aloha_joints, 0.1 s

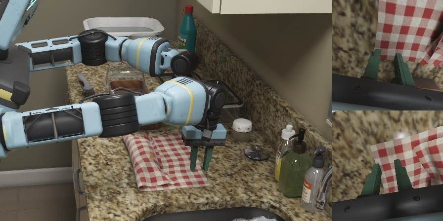R joints 129 11 -112 50 -67 86 -54, 644 -132 44, -6 -1 -100, -100 0 6, 26. L joints 124 13 -100 51 103 -91 -53, 642 133 45, -7 -1 -100, -100 1 7, 26. Torso joints 403. Base. Camera 247 -1421 787, 21 90 -40, 98 -21 4
[2.163, 0.226, -1.741, 0.891, 1.798, -1.582, -0.927, 0.23, 2.244, 0.188, -1.951, 0.872, -1.165, 1.500, -0.947, 0.23, 0.403, 0.000, 0.000, 0.000]

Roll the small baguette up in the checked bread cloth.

[2.181, 0.226, -1.777, 0.904, 1.798, -1.518, -0.922, 0.23, 2.250, 0.199, -1.955, 0.893, -1.192, 1.446, -0.937, 0.23, 0.402, 0.000, 0.000, 0.000]
